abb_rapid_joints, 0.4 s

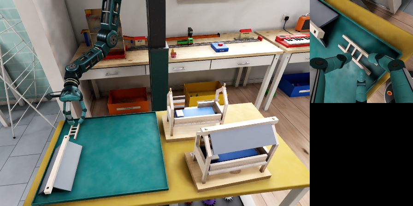R joints -51 16 63 77 -39 93, 318 477 36, 0 54 -84, 0 -84 -54, 35, tips 0 -30 153, 21 12 155, -21 12 155. Torso joints 811. Base. Camera -8 1151 619, -5 -79 -61, -99 10 -4
MoveAbsJ [-50.8,16.0,62.8,76.6,-38.5,93.3], vmax, fine, tool0;
g_MoveTo 35.1;
Set_thumb [0.0,-29.6,152.8];
Set_index [20.7,12.0,155.5];
Set_middle [-20.8,12.0,155.4];
Set_torso [810.6];
Set_base [0.0,0.0,0.0];

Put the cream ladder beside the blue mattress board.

MoveAbsJ [-48.6,16.9,79.3,59.3,-51.7,114.8], vmax, fine, tool0;
g_MoveTo 20.2;
Set_thumb [0.0,-30.2,152.8];
Set_index [12.7,7.0,152.5];
Set_middle [-12.9,7.0,152.3];
Set_base [-0.2,0.0,0.0];
